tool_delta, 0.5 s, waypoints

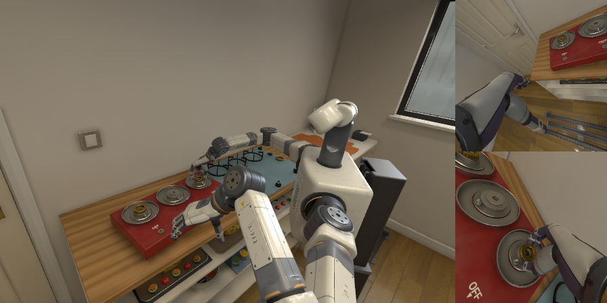R -115 648 1033, 0 100 0, -99 0 17, 37, tips 15 20 124, 24 72 125, 6 72 126, -11 43 56, -22 42 51. L -45 463 450, 0 100 0, 98 0 -22, 96, tips 15 12 123, 21 -106 124, 4 -106 125, -13 -107 122, -28 -104 102. Base. Camera 754, 3 42 91, 100 -6 0

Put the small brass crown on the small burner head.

R500500499500500500507t500495500i500504500m500504500r500500500l500500500 L500500500 B500500500
